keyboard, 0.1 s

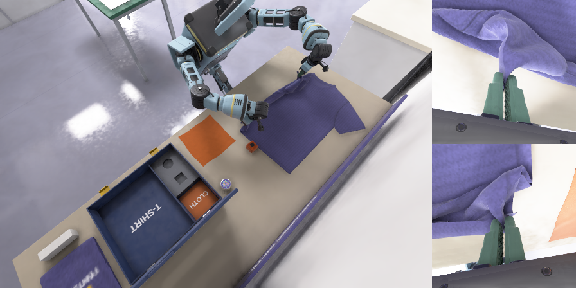R 102 987 646, -31 89 33, -74 -1 -68, 5. L 463 936 934, -19 96 21, -73 1 -68, 5. Base. Camera 1850, -6 89 45, 100 6 0

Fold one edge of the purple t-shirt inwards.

R> d3 f3 s3 z2 L> d6 f8 s6 z2
